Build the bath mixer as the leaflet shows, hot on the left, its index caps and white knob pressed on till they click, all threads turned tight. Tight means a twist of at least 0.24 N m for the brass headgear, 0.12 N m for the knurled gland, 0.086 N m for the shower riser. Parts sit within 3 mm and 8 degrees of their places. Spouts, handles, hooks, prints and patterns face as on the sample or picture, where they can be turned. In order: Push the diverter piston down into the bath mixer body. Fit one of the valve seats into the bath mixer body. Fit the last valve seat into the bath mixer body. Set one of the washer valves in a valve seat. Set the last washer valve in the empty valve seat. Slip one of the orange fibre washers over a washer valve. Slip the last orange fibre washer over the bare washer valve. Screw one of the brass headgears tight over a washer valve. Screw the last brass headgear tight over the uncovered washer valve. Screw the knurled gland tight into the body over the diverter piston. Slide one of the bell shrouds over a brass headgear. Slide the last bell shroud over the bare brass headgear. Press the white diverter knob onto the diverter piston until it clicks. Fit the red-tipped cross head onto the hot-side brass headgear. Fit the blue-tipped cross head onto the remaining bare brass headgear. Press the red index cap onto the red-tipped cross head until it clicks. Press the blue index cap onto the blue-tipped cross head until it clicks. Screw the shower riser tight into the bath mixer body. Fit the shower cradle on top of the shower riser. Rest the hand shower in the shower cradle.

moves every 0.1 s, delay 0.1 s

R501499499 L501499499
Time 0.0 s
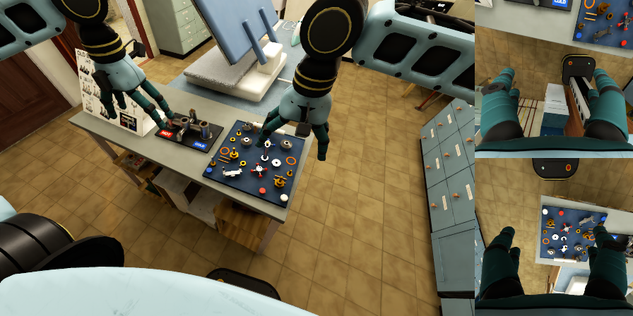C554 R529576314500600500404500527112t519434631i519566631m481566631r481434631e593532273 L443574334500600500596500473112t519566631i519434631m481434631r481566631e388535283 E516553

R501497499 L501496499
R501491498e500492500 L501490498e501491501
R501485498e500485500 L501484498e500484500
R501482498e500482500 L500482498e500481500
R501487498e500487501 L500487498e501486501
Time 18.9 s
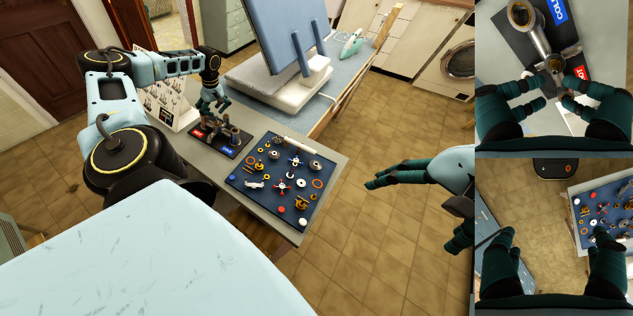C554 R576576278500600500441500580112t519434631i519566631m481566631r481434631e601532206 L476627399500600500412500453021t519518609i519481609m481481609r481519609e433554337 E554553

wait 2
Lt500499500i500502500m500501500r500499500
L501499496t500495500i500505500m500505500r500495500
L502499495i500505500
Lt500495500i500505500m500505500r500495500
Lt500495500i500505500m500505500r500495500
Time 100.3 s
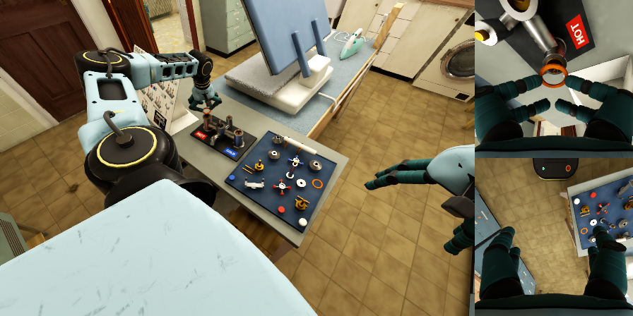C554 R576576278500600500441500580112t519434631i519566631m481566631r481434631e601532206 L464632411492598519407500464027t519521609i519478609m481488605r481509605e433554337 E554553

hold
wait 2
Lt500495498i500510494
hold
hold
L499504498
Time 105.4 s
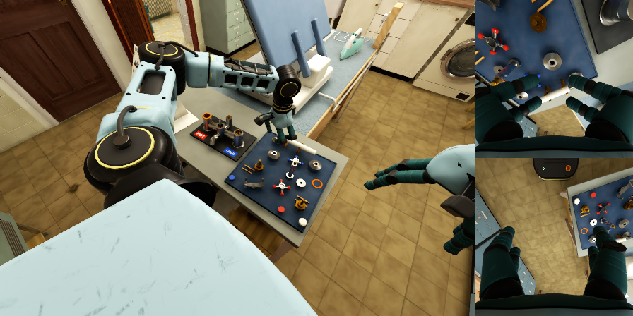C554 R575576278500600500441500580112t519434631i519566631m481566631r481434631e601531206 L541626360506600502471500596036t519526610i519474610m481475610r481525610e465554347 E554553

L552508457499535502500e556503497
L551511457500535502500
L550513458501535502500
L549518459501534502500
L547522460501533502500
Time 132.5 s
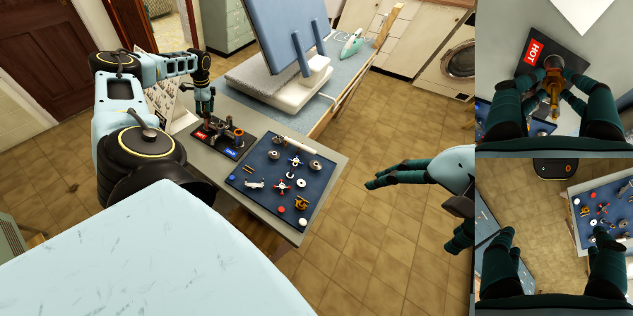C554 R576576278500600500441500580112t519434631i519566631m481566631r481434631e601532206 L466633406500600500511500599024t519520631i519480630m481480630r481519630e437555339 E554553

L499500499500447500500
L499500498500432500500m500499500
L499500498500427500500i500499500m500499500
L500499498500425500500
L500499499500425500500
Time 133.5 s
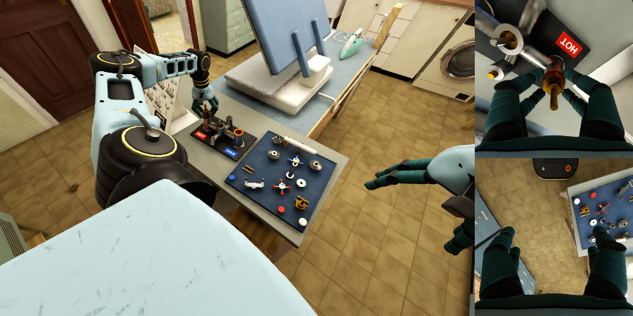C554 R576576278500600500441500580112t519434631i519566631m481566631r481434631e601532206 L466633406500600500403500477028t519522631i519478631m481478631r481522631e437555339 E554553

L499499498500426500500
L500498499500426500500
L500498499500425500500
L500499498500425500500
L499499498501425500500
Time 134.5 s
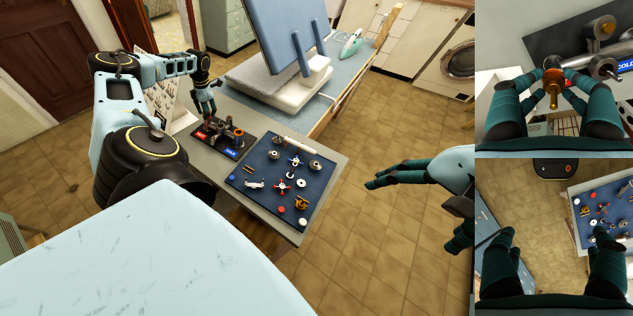C554 R576576278500600500441500580112t519434631i519566631m481566631r481434631e601532206 L466633406500600500574500433028t519522631i519478631m481478631r481522631e436555339 E554553

L500499499500426500500
L500499498500426500500
L500499498500434500500
L500499498501456500500
hold
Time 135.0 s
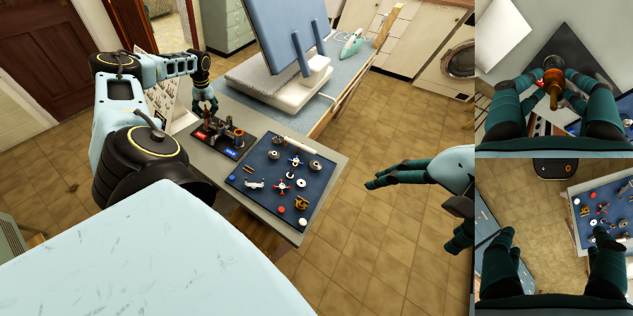C554 R576576278500600500441500580112t519434631i519566631m481566631r481434631e601532206 L466633406500600500598500522028t519522631i519478631m481478631r481522631e436556339 E554553

hold
hold
hold
L500498499500500500500t500497500i500504500m500504500r500496500
Lt500496500r500497500
Lt500495499i500509498m500508498r500491498
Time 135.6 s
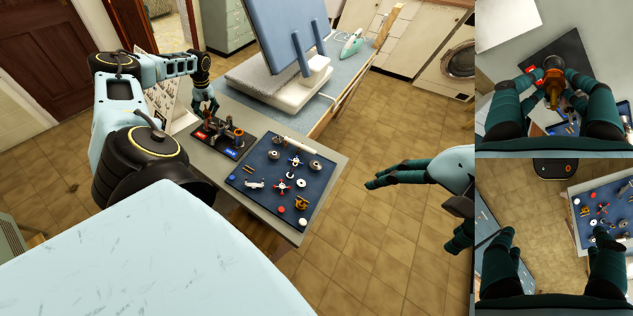C554 R576576278500600500441500580112t519434631i519566631m481566631r481434631e601532206 L466633406500600500592500540025t519520631i519479631m481479631r481520631e436556339 E554553

Lt500495500i500505500m500505500r500495500
L499499498t500495500i500505500m500504500r500495500
Li500499501m500498501r500502501
Lt500499499i500503499m500503499r500497499
Lt500493497i500512495m500512495r500488495
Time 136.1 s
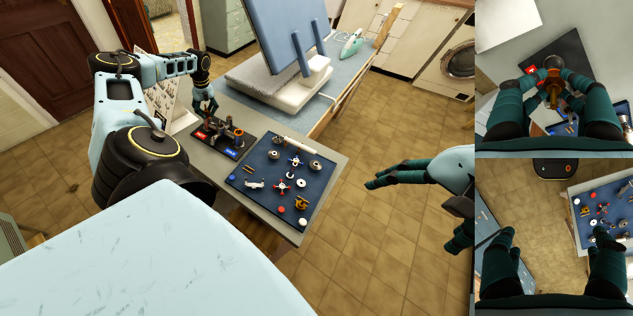C554 R576576278500600500441500580112t519434631i519566631m481566631r481434631e601532206 L466633406500600500592500540016t519515631i519483631m481483631r481517631e436555339 E554553

L500500498500502500500t500490496i500517493m500517494r500483493
L500499498500520500500m500514494
L500499498500543500500
L500499498500562500500t500491496m500513494r500484493
L500499498500571500500t500490495i500517492m500516493r500482492
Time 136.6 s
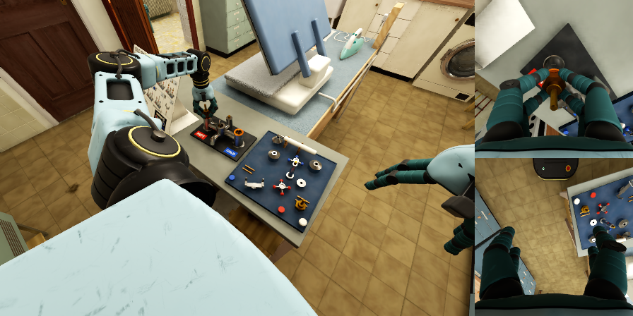C554 R576576278500600500441500580112t519434631i519566631m481566631r481434631e601532206 L466633406500600500600500502012t519514630i519486630m481486630r481515630e436556339 E554553

L500499498500574500500t500488495i500520491m500518492r500480491
L500499498500575500500i500521490m500519491r500479490
L500499498500575500500
L499499498500575499500r500479490
L499499498500575499500
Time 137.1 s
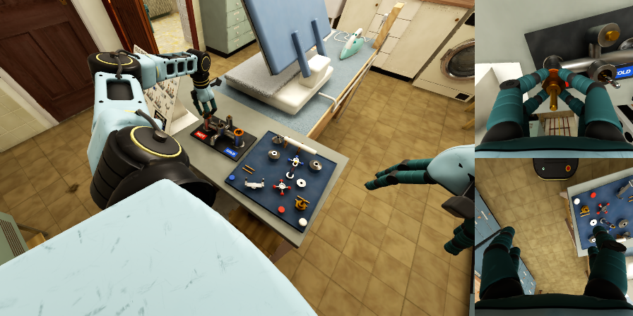C554 R576576278500600500441500580112t519434631i519566631m481566631r481434631e601532206 L466633406500600500558500419012t519513630i519486630m481486630r481514630e436556339 E554553

L499499498500575500500
L500499498501575500500
L500499498500575500500
L500499499500575500500
L500499499500575500500
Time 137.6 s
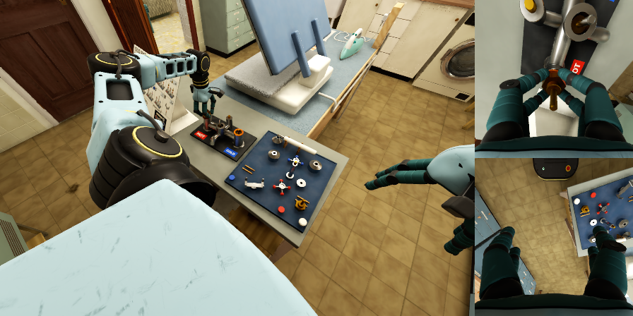C554 R576576278500600500441500580112t519434631i519566631m481566631r481434631e601532206 L466633406500600500445500416011t519513630i519486630m481486630r481514630e436556339 E554553

L500499498500575500500
L500499498500575500500
L500499498500575500500
L500499498500575500500
L500499498500575500500
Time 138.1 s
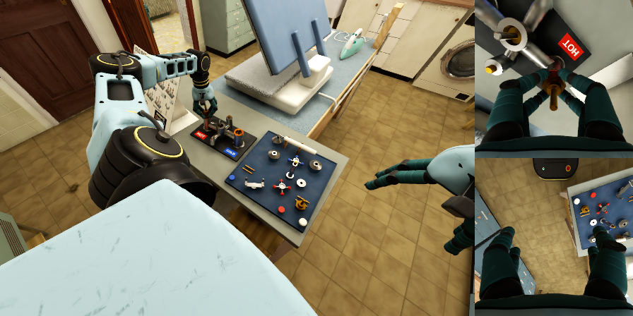C554 R576576278500600500441500580112t519434631i519566631m481566631r481434631e601532206 L466633406500600499400500499011t519513630i519486630m481486630r481514630e436556339 E554553

L500499498500575500500
L500499498500575500500
L500499498500575500500
L500499498501575500500
L500499498501573500500
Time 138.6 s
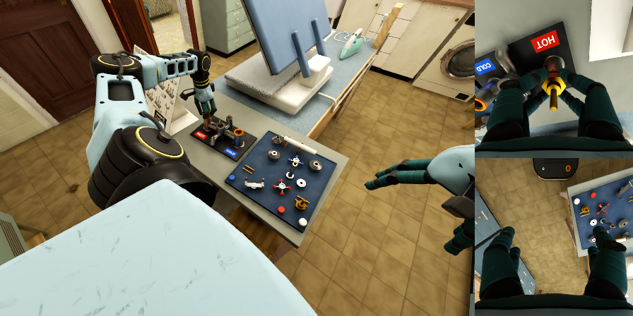C554 R576576278500600500441500580112t519434631i519566631m481566631r481434631e601532206 L466633406500600499463501593012t519513630i519486630m481486630r481514630e437556339 E554553

L500499498500555500500
L500499498500532500500
hold
hold
Lt499488495i501521490m501518492r501478490
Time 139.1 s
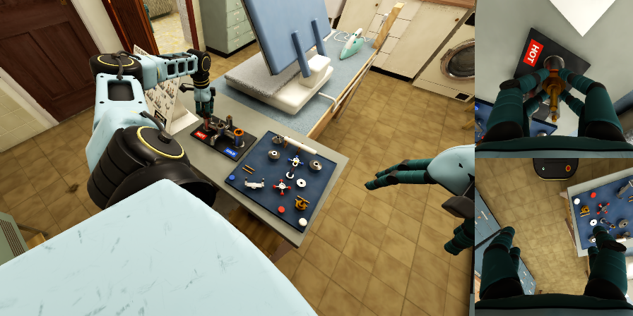C554 R576576278500600500441500580112t519434631i519566631m481566631r481434631e601532206 L466633406499600500512500599012t519513630i519486630m481486630r481514630e437556339 E554553

hold
Lt499493498i500513495m500511496r500487495
Lt500499499i500502499m500502499r500498499
Lt500502500i500498500m500498500r500502500
Lt500503500i500496500m500496500r500504500
Lt500504500i500495500m500495500r500504500
hold
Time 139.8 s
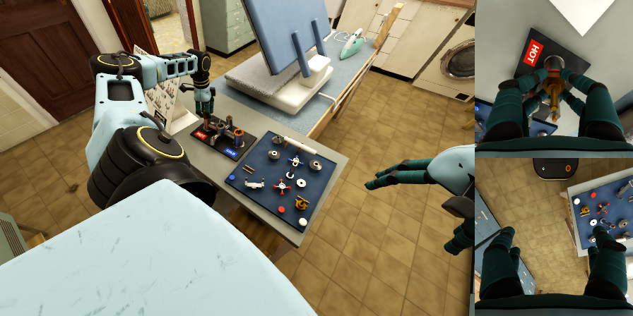C554 R576576278500600500441500580112t519434631i519566631m481566631r481434631e601532206 L466633406500600500512500599017t519516630i519483630m481483630r481517631e437556339 E554553

Lm500498500
L499499499t500502500i500498500m500498500r500502500
L499499499500491500500t500502500r500502500
L499499499500468500500t500502501m500498501
L500499498500446500500t500502501i500499501
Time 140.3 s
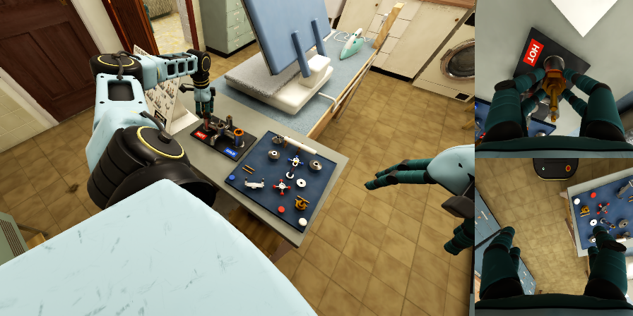C554 R576576278500600500441500580112t519434631i519566631m481566631r481434631e601532206 L466634406500600499500501600025t519520630i519479631m481480630r481521631e437557339 E554553

L500499498500433500500
L500499498500428500500m500499500r500501500
L499499498500426500500
L499499499500425500500
L500499499500425500500
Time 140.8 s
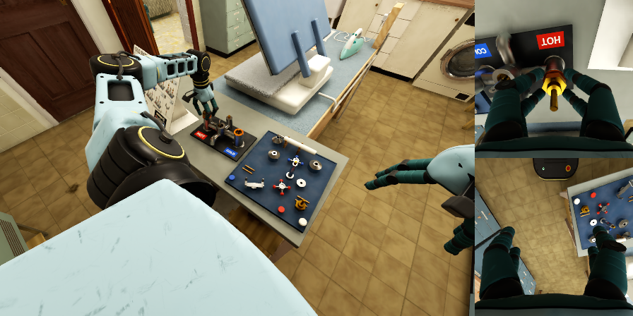C554 R576576278500600500441500580112t519434631i519566631m481566631r481434631e601532206 L466634406500600499421500561027t519522631i519478631m481478631r481522631e437556339 E554553

L500499499500425500500
L500499498500425500500
L500499498500425500500
L499498498500425500500
L499499498500425500500
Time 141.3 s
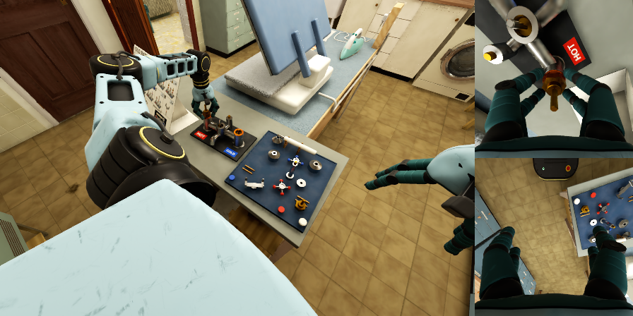C554 R576576278500600500441500580112t519434631i519566631m481566631r481434631e601532206 L466634406500600500415500448027t519522631i519478632m481478631r481522631e436556339 E554553

L499499498500425500500
L500499498500425500500
L500498499500425500500
L500498499500425500500
L500499498500425500500
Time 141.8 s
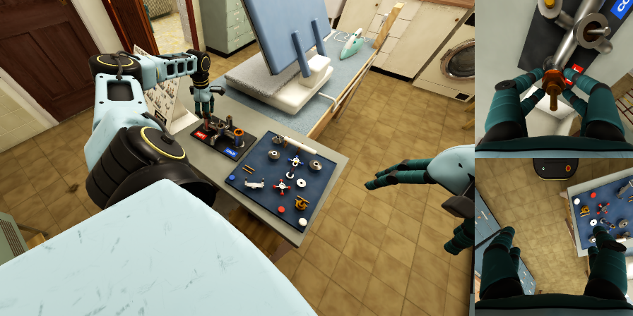C554 R576576278500600500441500580112t519434631i519566631m481566631r481434631e601532206 L466633406500600500507500400027t519522631i519478632m481478631r481522631e436556339 E554553

L500499498500426500500
L500499498501426500500
L499499498501425500500
L499499498500425500500
L500499499500425500500
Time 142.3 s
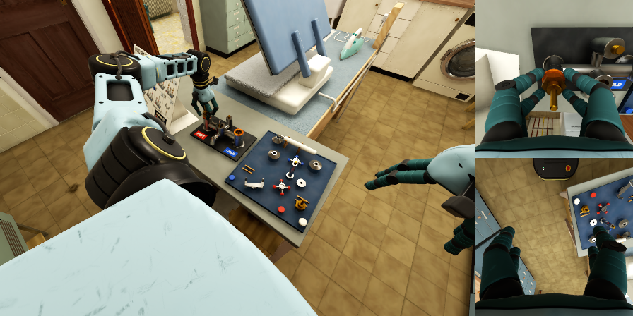C554 R576576278500600500441500580112t519434631i519566631m481566631r481434631e601532206 L466634406500600500592500460027t519522631i519478632m481478631r481522631e436556339 E554553

L500499499500425500500
L500499499500434500500
L500499498500456500500
hold
hold
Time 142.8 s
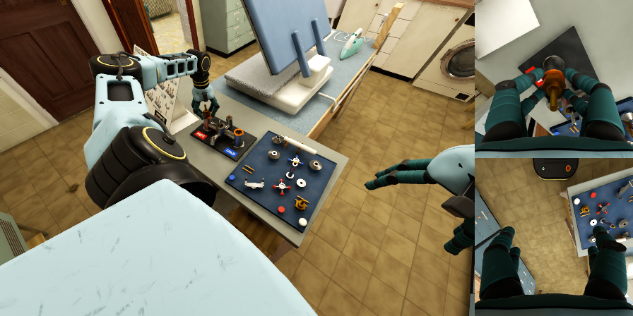C554 R576576278500600500441500580112t519434631i519566631m481566631r481434631e601532206 L466634406500600500592500539027t519522631i519478632m481478631r481522631e436557339 E554553

hold
hold
Lt500496500i500505499m500503500r500497500
Lt500490500i500506499m500511500r500489500
Lt500495500i500506500m500510500
Lt500495500i500505500m500505500r500496500
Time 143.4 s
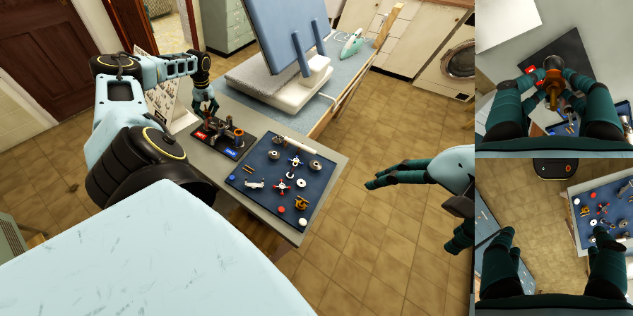C554 R576576278500600500441500580112t519434631i519566631m481566631r481434631e601532206 L466634406500600500592500540017t519515631i519483631m481484631r481516631e436557339 E554553

Lt499500500i500505500m500500499r500501500
Lt499495498i500506498m500508497r500493497
Lt500490496i500513495m500516494r500484494
Lt500488495i500515493m500518493r500482493
L500498498500502500500
L499498498501520500500
L499498498501543500500
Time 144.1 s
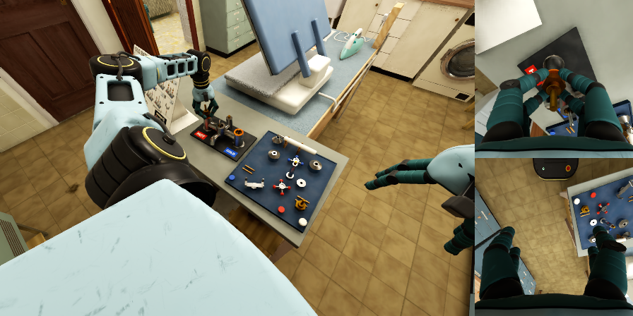C554 R576576278500600500441500580112t519434631i519566631m481566631r481434631e601532206 L466634406500600500593500538012t519514631i519485631m481486631r481514631e436557339 E554553

L499498498501562500500
L500498498500571500500t500489495i500516492m500518492r500482492
L500498499500574500500t500487495i500519491m500520491r500480491
L500498499500575500500t500486494i500521490m500522489r500478489
L500498499501575499500
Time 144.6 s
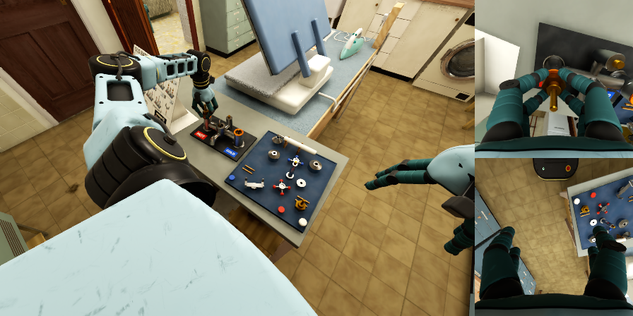C554 R576576278500600500441500580112t519434631i519566631m481566631r481434631e601532205 L466634406500600500587500450012t519513630i519485630m481486631r481514631e436556338 E554553

L500498498501575499500
L500498498501575500500m500521490
L500498499500575500500
L500498499500575500500
L500498499500575500500
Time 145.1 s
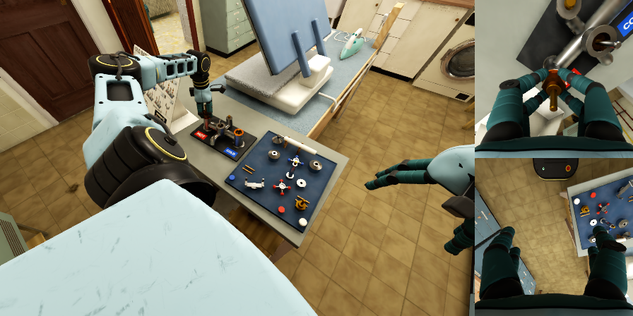C554 R576576278500600500441500580112t519434631i519566631m481566631r481434631e601532206 L466634406500600500485500401012t519513630i519485630m481487631r481514631e436557338 E554553

L500498498500575499500
L500498498500575499500
L500498498500575500500
L500499498500575500500
L500498498500575500500
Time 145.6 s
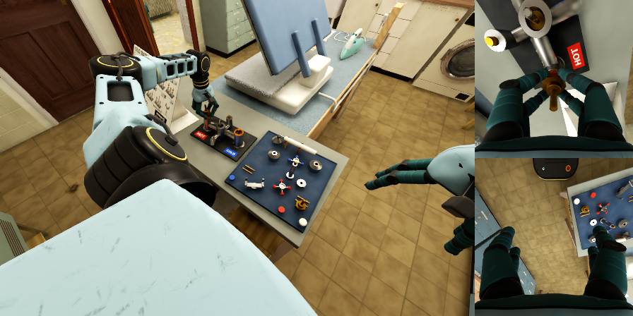C554 R576576278500600500441500580112t519434631i519566631m481566631r481434631e601532205 L466634406500600500409500458012t519513630i519485630m481487631r481514631e436557338 E554553

L500498498500575500500
L500499498500575500500
L500499498500575500500
L500498498500575500500
L500499498500575500500
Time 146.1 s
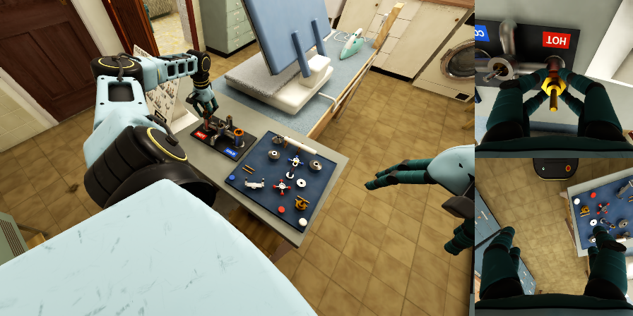C554 R576576278500600500441500580112t519434631i519566631m481566631r481434631e601532206 L466634406500600499428500569012t520513630i519485630m481487631r481514631e437558339 E554553

L500499498500575500500
L500499498500573500500
L499498498500555500500
L499498498500532500500
hold
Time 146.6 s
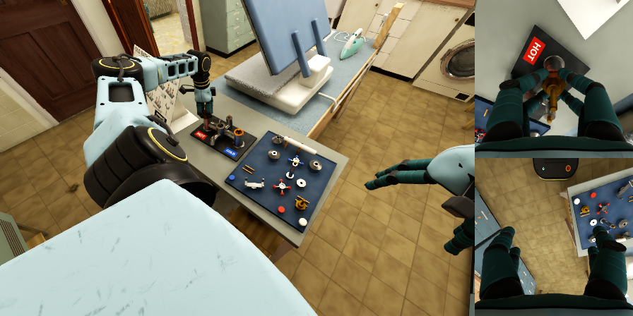C554 R576576278500600500441500580112t519434631i519566631m481566631r481434631e601532206 L466634406499600499509501600012t520513630i519485630m481487631r481514630e437558339 E554553

Lt499491497i500516493m500516494r500483493
Lt499492497i500515493m500515494r500484493
hold
Lt500495498i500509496m500509496r500490496
Lt500499499i500502499m500502499r500498499
Lt500501500i500498500m500498500r500502500
Lt500503500i500496500m500497500r500504500
Lt500506500i500494500m500493500r500506500
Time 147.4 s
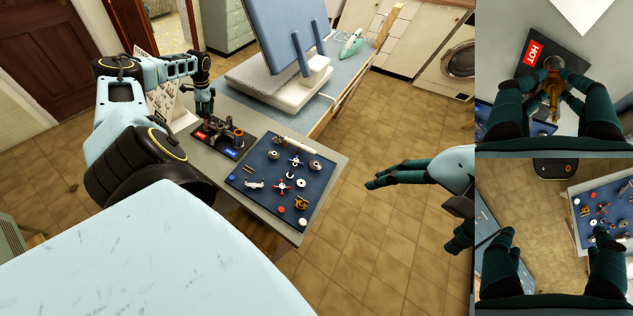C554 R576576278500600500441500580112t519434631i519566631m481566631r481434631e601532206 L466634406499600499512501599017t519515631i519483631m481484631r481517631e437558339 E554553

L500499498t500508500i500494500m500493500r500507500
Lt499506500i500497500r500504500
Lt499502500m500498500
L500499498501491500500
L500499498501468500500
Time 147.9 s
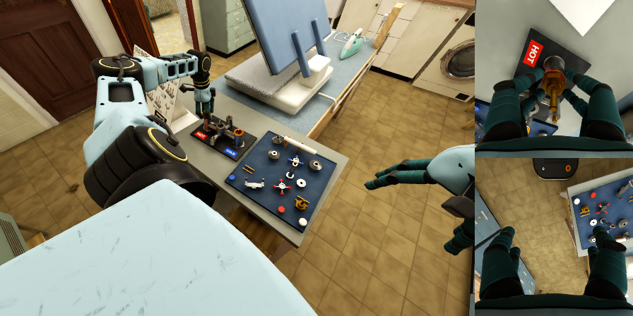C554 R576576278500600500441500580112t519434631i519566631m481566631r481434631e601532206 L466634406499600499510501600028t518522631i519478631m481478631r481522631e437558339 E554553

L499499498500446500500
L499499499500432500500
L499499499500428500500
L500499499500426500500
L500499498500425500500
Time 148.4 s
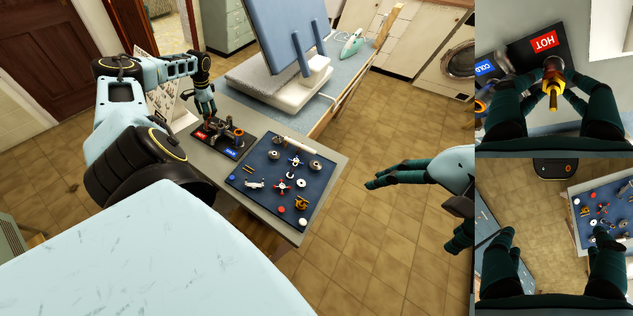C554 R576576278500600500441500580112t519434631i519566631m481566631r481434631e601532206 L466634407500600499428500569028t518522631i519478631m481478631r481522631e437558339 E554553

L500499498500425500500
L500499498500425500500
L499499498500425500500
L499499498500425500500
L499498498500425500500
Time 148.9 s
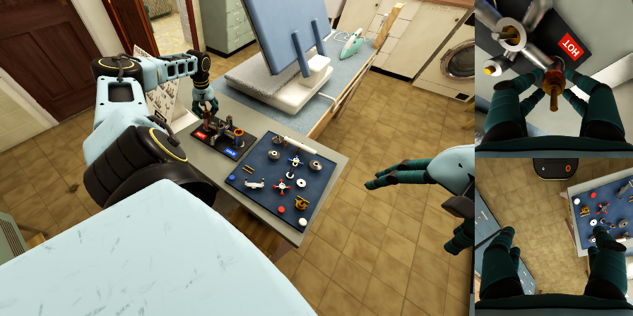C554 R576576278500600500441500580112t519434631i519566631m481566631r481434631e601532206 L466634406500600499405500468028t518522631i519478631m481478631r481522631e436558339 E554553

L500498498500426500500
L500499498500426500500
L500499498500425500500
L500499498500425500500
L500499498500425500500
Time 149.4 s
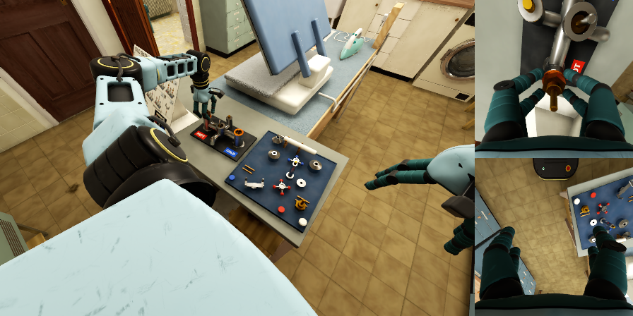C554 R576576278500600500441500580112t519434631i519566631m481566631r481434631e601532206 L466634406500600500485500401028t518522631i519478631m481478631r481522631e436557339 E554553

L499499498501425500500
L499499498501425500500
L500498498500425500500
L500498499500425500500
L500499499500425500500
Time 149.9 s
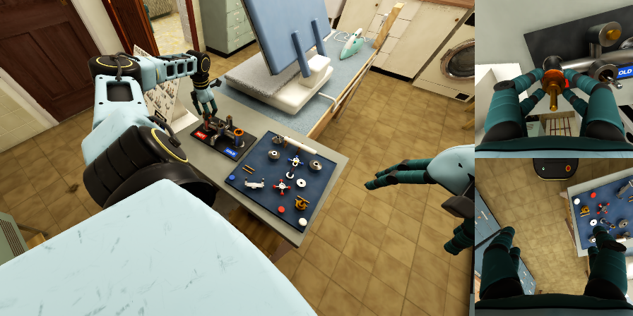C554 R576576278500600500441500580112t519434631i519566631m481566631r481434631e601532206 L466634406500600500581500441028t518522631i519478631m481478631r481522631e436557338 E554553

L500499498500425500500
L500499498500425500500
L499499498500434500500
L499499498500457500500
L500499498500479500500
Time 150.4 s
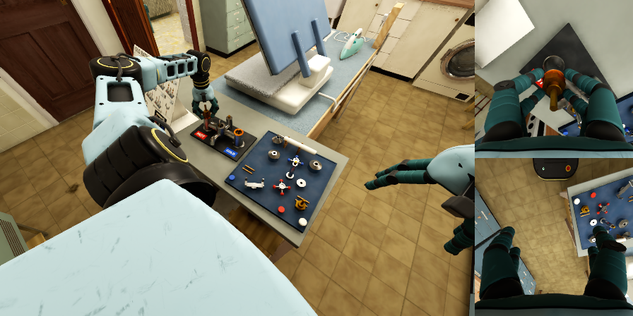C554 R576576278500600500441500580112t519434631i519566631m481566631r481434631e601532206 L466634406500600500596500529028t518522631i519478631m481478631r481522631e436557339 E554553

hold
hold
hold
Lt500497500i500503500m500504500r500497500
Lt500494500i500506500m500506500r500494500
Lt500496499i500507498m500508498r500492498
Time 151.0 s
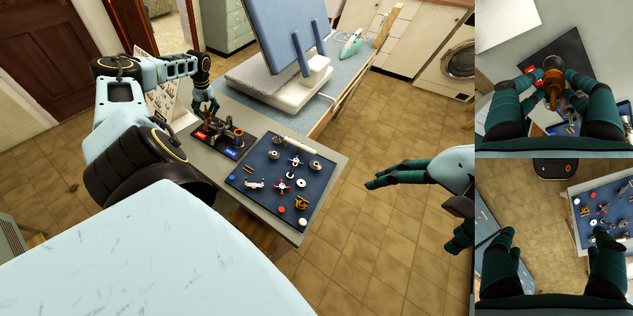C554 R576576278500600500441500580112t519434631i519566631m481566631r481434631e601532206 L466634406500600500592500539023t518519631i519480631m481480631r481520631e436558339 E554553

Lt500496500i500504500m500505500r500496500
Lt500496500i500504500m500505500r500496500
Lt500497501i500498501m500498501r500502501
Lt500499500i500502500m500503499r500498500
Lt500495497i500511496m500511495r500489496
L499499498500501500500t500492496i500516494m500517493r500484494
L499499498500519500500t500492496r500486494
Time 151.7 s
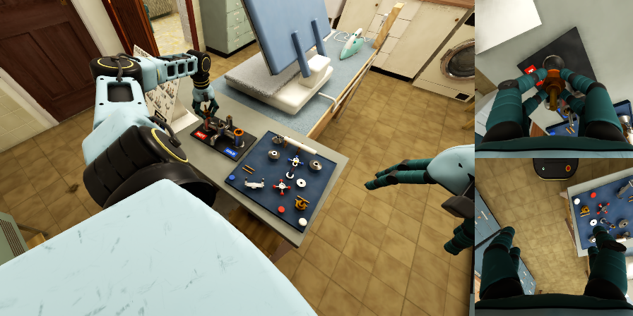C554 R576576278500600500441500580112t519434631i519566631m481566631r481434631e601532206 L466634406500600500592500539015t518515630i519484631m481485630r481515630e436558339 E554553

L499499499501543500500t500492497i500514494
L500499499501562500500i500514494r500486494
L500498499501571500500t500491497i500516493m500516493r500484493
L500499499500574500500t500489496i500519492m500518492r500482492
L500499499500575500500t500488495i500520491m500519491r500481491
